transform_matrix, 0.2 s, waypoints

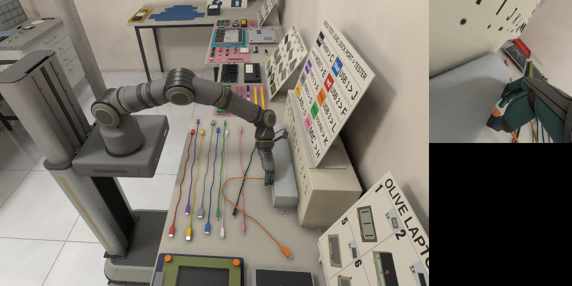R 584 -66 45, 3 -3 -100, 2 -100 3, 28, tips 10 17 105, 19 58 105, 4 57 106. Base. Camera 474 -681 776, -9 74 -67, 100 7 -5
matrix: 0.999 0.018 0.028 0.584 0.019 -1.000 -0.025 -0.066 0.028 0.026 -0.999 0.045; gripper: 0.028; thumb: 0.010 0.017 0.105; index: 0.019 0.058 0.105; middle: 0.004 0.057 0.106
base: 0.000 0.000 0.000

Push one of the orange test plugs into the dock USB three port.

matrix: 0.999 0.023 0.026 0.581 0.024 -0.999 -0.029 -0.066 0.025 0.029 -0.999 0.052; gripper: 0.021; thumb: 0.013 0.023 0.104; index: 0.020 0.058 0.105; middle: 0.005 0.054 0.105
